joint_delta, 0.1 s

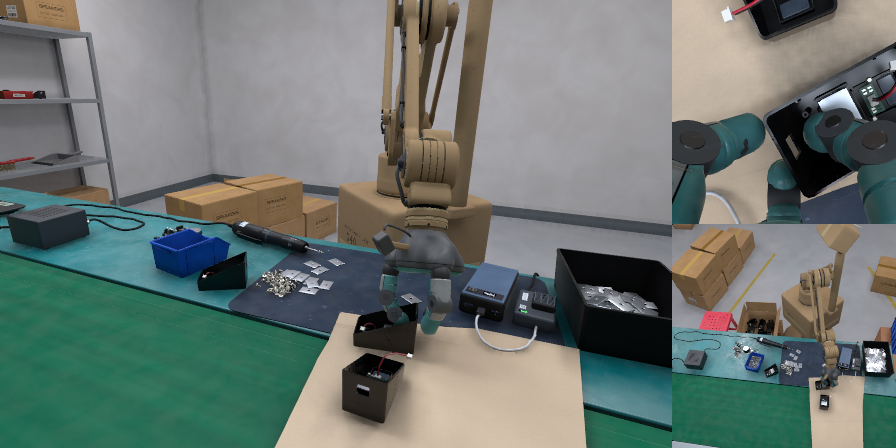R joints -61 46 138 -2 64 159, 363 592 50, 23 37 -90, -8 -92 -39, 28, tips 0 -24 120, 22 12 120, -21 12 120. Torso joints 5. Camera 656 980 342, -37 -87 -32, -92 38 2

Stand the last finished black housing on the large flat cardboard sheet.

R500487487500500500499t500500500i500500500m499500500
